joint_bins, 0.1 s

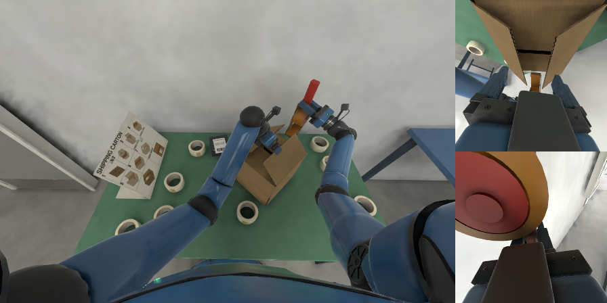R joints 34 37 59 104 -74 90, 712 -394 430, 73 63 26, -65 76 -3, 26. L joints -39 38 91 12 -99 162, 545 -214 362, 25 -47 -85, 88 47 0, 94. Torso joints 760. Base. Camera 106 -6 898, 60 -4 -80, -7 -100 0

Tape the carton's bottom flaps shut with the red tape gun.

128 128 128 128 128 128 0 128 124 126 128 134 127 255 128 128 128 128
